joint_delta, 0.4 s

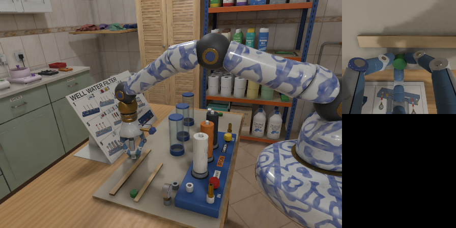R joints -6 63 -6 59 7 59 -62, 670 27 829, 0 0 -100, 49 87 0, 18, tips 0 -16 146, 16 9 146, -14 8 146. Torso joints 540. Base. Camera 259 619 1308, 35 -84 -41, -93 -37 -4

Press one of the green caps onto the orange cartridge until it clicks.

R484374475594511533486486t500515493i482489490m517490490 T501 B500500500
